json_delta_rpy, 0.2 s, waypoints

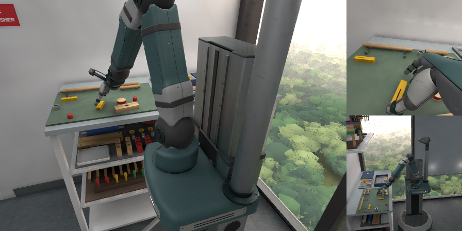R 269 -465 56, 54 -16 -82, -29 -96 0, 54, tips 15 0 124, 15 94 125, 7 44 74. Base. Camera 221 479 460, -27 -83 -49, -95 31 1

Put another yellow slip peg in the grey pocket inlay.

{"arm": {"position": {"x": 0.2, "y": -0.5, "z": -12.3}, "rotation": {"roll": 0.0, "pitch": 0.1, "yaw": 0.0}, "thumb": {"thumb_x": 0.0, "thumb_y": -0.2, "thumb_z": 0.0}, "index": {"index_x": 0.0, "index_y": 0.2, "index_z": 0.0}, "middle": {"middle_x": 0.0, "middle_y": 0.0, "middle_z": -0.7}}}
